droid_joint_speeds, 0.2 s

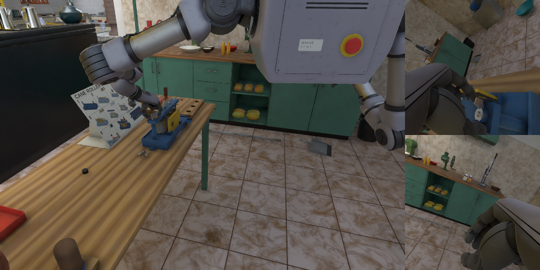R joints -8 18 135 0 -72 40, 458 -328 321, 38 15 -92, 87 -41 29, 14, tips 15 32 124, 22 61 125, 5 61 125, -11 40 66, -27 38 60. L joints -18 68 95 108 -42 -87, 410 506 171, 32 6 -95, -46 88 -10, 20, tips 15 -22 124, 23 -72 126, 5 -43 73, -11 -40 65, -27 -37 59. Torso joints 562. Base. Camera -647 264 645, 88 0 -48, 1 -100 1

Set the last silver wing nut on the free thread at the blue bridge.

[0.00, 0.01, 0.00, 0.00, 0.00, 0.00, 0.86, 0.000, 0.000, 0.000, 0.000, 0.000, 0.000, 0.000, 0.000, 0.000, 0.000, 0.000, 0.000, 0.000, 0.000, 0.000, 0.00, 0.00, 0.00, 0.00, 0.00, 0.00, 0.79, 0.000, 0.000, 0.000, 0.002, 0.008, -0.002, 0.000, 0.000, 0.000, 0.000, 0.000, 0.000, 0.000, 0.000, 0.000, 0.000, 0.000, 0.000, 0.00]
